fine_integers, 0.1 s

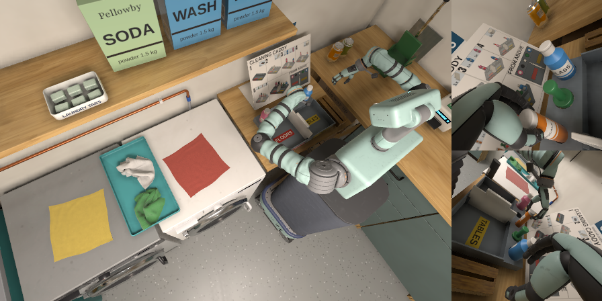R 370 -330 192, 0 0 -100, 50 86 0, 48, tips 12 9 104, 17 69 105, 4 70 106. L 468 -70 129, 1 -1 -100, -71 71 -1, 24, tips 12 -19 104, 18 -56 105, 4 -56 105. Base. Camera 71 708 1234, 29 -26 -92, -58 -81 4
37028,-32995,19247,8172,30325,60,4788,1249,913,10408,1711,6948,10487,372,6973,10565,46840,-6998,12855,-11990,28942,-168,2406,1247,-1946,10430,1822,-5621,10515,393,-5602,10525,0,0,0

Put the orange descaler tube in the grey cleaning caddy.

37043,-33014,19234,8172,30322,54,4804,1216,835,10475,1716,6968,10489,376,6967,10569,46826,-6991,12759,-11986,28944,-179,851,1379,-3060,10209,1766,-4917,10318,411,-5259,10405,16,0,1
